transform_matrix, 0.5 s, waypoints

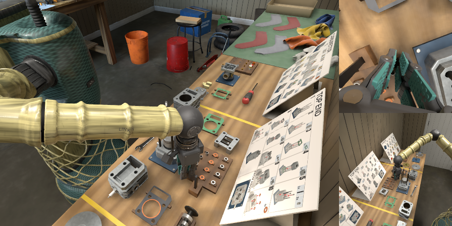R 749 -340 34, 0 0 -100, -55 84 0, 10. Base. Camera 827 -738 655, -22 71 -66, 96 26 -4
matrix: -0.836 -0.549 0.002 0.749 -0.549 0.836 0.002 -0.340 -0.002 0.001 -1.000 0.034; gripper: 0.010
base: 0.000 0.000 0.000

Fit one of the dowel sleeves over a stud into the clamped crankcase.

matrix: -0.836 -0.549 0.004 0.745 -0.549 0.836 0.001 -0.338 -0.004 -0.001 -1.000 0.094; gripper: 0.009
base: 0.000 0.000 -0.001
